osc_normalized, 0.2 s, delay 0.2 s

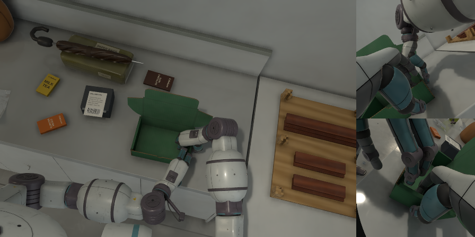R 516 -366 29, -2 -11 -99, 16 98 -11, 9, tips 22 47 151, 29 75 154, 6 77 154. L 423 -333 85, 49 -18 -85, -80 29 -53, 70, tips 21 -12 153, 30 -103 155, 6 -103 155. Base. Camera 31 -229 1342, 43 -5 -90, 7 -99 9

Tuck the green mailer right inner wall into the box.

[0.000, 0.000, 0.000, 0.000, 0.000, 0.000, 0.99, 0.000, 0.010, -0.008, 0.000, -0.007, -0.003, 0.000, -0.007, 0.000, -0.004, 0.005, -0.073, 0.000, 0.000, 0.000, -0.18, 0.000, 0.000, 0.000, 0.000, 0.000, 0.000, 0.000, 0.000, 0.000, 0.000, 0.000, 0.000]
